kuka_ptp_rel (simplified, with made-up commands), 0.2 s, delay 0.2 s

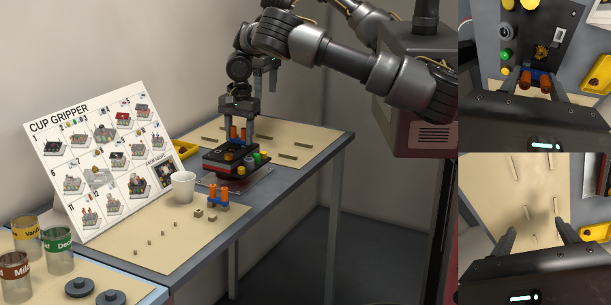R joints 129 39 -119 124 -71 22 20, 442 -277 170, 0 0 -100, 49 87 0, 80. L joints 110 -10 -111 78 -70 24 61, 515 -52 101, 0 0 -100, 88 -47 0, 55. Torso joints 665. Base. Camera 455 1579 728, 5 -92 -38, -100 -5 0

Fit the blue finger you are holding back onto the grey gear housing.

L: PTP_REL {A1 -0.07, A2 -0.06, A3 -0.07, A4 -0.16, A5 0.02, A6 0.01, A7 -0.10}
L: GRIP(48.6)
